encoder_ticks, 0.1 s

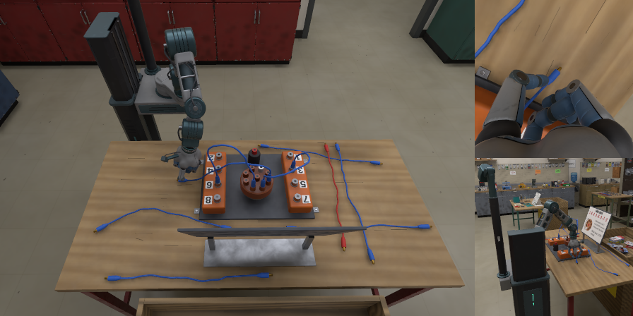R joints 51 24 26 118 17 38 -162, 164 -473 63, -24 -2 -97, 24 97 -8, 23, tips 0 -26 157, -15 0 130, 0 16 157, 23 0 97. Torso joints 570. Base. Camera 365 -1137 990, 2 62 -78, 100 -3 0
2634,2324,2340,3386,2246,2479,207,23,0,-26,157,-15,0,130,0,16,157,23,0,97,570,0,0,2048

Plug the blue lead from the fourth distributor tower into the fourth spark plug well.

2635,2328,2350,3386,2241,2469,220,23,0,-26,157,-17,0,127,0,16,157,23,0,99,570,0,0,2048
